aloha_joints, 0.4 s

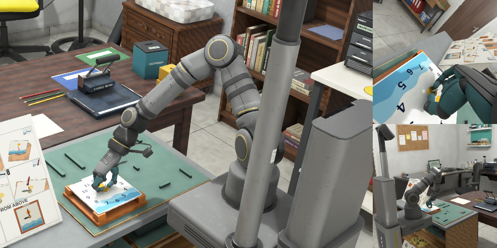R joints 21 47 45 114 15 22 -93, 395 222 46, 0 0 -100, 0 100 0, 7, tips 14 25 90, 15 51 92, 5 37 54. Torso joints 532. Base. Camera -593 960 974, 60 -63 -49, -68 -73 10
[0.369, 0.823, 0.778, 1.986, 0.258, 0.379, -1.619, 0.08, 0.014, 0.025, 0.090, 0.015, 0.051, 0.092, 0.005, 0.037, 0.054, 0.532, 0.000, 0.000, 0.000]

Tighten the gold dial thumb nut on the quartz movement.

[0.336, 0.705, 0.857, 2.289, 0.713, -0.386, -1.198, 0.00, 0.015, 0.029, 0.089, 0.016, 0.045, 0.089, 0.005, 0.037, 0.053, 0.532, 0.000, 0.000, 0.000]
